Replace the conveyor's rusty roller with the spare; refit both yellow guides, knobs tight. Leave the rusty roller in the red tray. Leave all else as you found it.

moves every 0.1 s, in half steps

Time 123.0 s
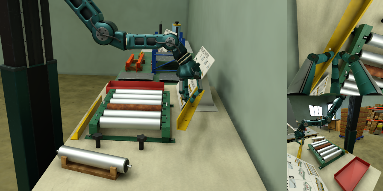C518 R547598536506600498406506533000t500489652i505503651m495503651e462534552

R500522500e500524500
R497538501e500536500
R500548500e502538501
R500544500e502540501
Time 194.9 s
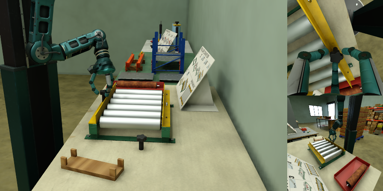C518 R456603573497600503449496586044t500470652i527515652m474515652e395553549

hold
R499492504497500497500
R497482508494500494500
R496474505495500496500
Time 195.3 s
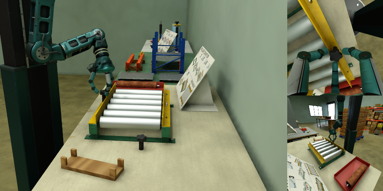C518 R456601573499600501449499586045t500470652i527515652m473515652e395553548

R499472502
R500480500
hold
hold
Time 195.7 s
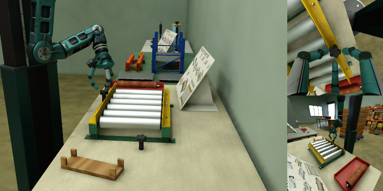C518 R455597574500600500449500586045t500470652i527515652m473515652e396554549

hold
R500500500500456500500t500504500i497498500m503498500
R500500500500410500500t500509500i492495500m508495500
R498500499500392500500i493496500m507496500
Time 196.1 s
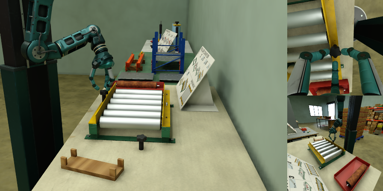C518 R456597574499600500419499559034t500476652i522513652m478513652e392552545

R498500499500392500500t500504499i495497498m505497498
R500500500501400498500t500501500i499499500m501499500
R500500500503406499500
R502498501503432499500t500506498i493496498m507496498
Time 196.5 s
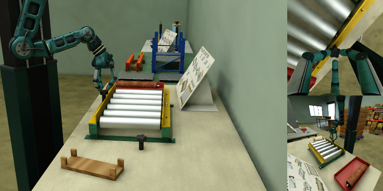C518 R455597573499600499400499492028t500478652i520511652m480511652e380549544

R504498501503468497500t500502500i499499500m501499500
Ri498499499m502499499
Rt500506498i493496497m507496497
Rt500501500i499500500m501500500
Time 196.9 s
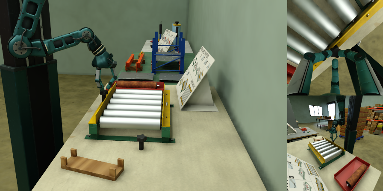C518 R456597574500600500401500484015t500484651i514508650m486508650e377548546

R498506499t500505498i494496498m506496498
R498518499t500498501i502501502m498501502
R500518500499522502500t500504499i495497498m505497498
R500510500499556502500t500496503i504503503m495503503
